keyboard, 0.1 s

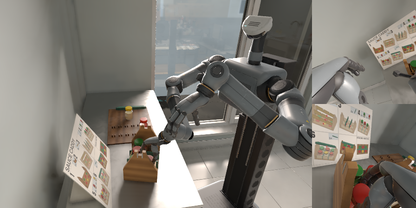R -22 704 805, -14 98 -16, -75 0 66, 43, tips 16 12 124, 26 72 125, 6 71 125, -14 43 56. L 112 413 647, 0 100 0, 90 0 43, 96, tips 17 13 122, 29 -106 123, 6 -107 125, -18 -107 121. Camera 811, 1 45 89, 100 -2 0

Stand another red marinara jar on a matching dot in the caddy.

R> z2 thumb 0 -2 0 index 0 2 0 middle 0 2 0
